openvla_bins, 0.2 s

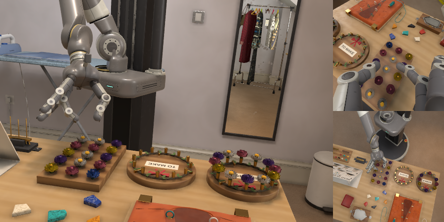R -236 10 973, 20 90 -40, -91 2 -41, 40, tips 0 -33 176, 30 116 164, 0 30 178, -30 121 160. Camera 453, 8 -96 -28

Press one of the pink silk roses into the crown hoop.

129 131 128 123 128 126 68 128 128 128 128 128 128 128 128 128 128 128 128
